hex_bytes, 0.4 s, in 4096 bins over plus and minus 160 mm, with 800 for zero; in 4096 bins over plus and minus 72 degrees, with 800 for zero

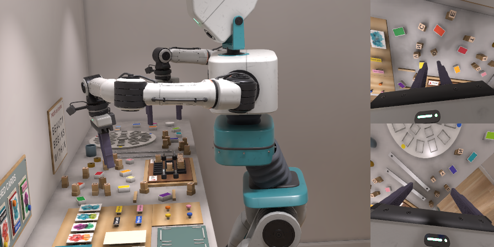R -101 479 2201, 0 100 0, 81 0 59, 128. L -268 514 1738, 11 99 5, -34 -1 94, 31. Base. Camera 1422, -1 22 98, 100 4 0

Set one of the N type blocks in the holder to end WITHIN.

800800800800800800000A8263E899824895A01C10800800800
